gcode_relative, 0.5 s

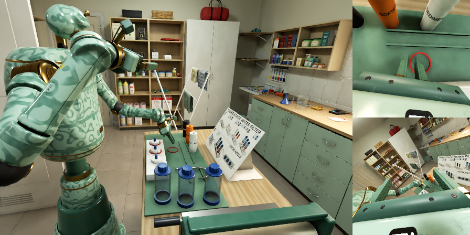R 358 -247 588, 45 89 -7, 82 -44 -36, 110. L 531 208 57, 48 -6 -87, -17 -99 -2, 18. Base. Camera 397 -893 608, 13 94 -33, 99 -13 2

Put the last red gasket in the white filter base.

T2 G91 G1 X3.5 Y-1.5 Z-29.4 A0.7 B-0.1 C0.0 S18.3
